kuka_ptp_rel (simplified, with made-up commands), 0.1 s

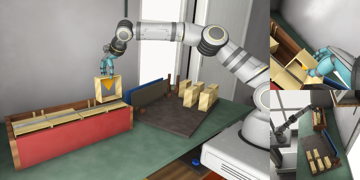R joints -8 49 50 54 -65 65 53, 601 274 251, 1 0 -100, 100 0 1, 38, tips 13 14 105, 20 65 105, 5 65 105. Torso joints 585. Base. Camera -70 672 428, 74 -61 -30, -63 -78 2

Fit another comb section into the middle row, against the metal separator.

PTP_REL {A1 0.30, A2 -0.20, A3 0.08, A4 0.34, A5 0.10, A6 -0.13, A7 0.02}
GRIP(23.8)
SET_thumb({thumb_x -1.7, thumb_y 0.0, thumb_z -0.1})
SET_base({forward 3.0, left 22.0, turn_left -0.13})
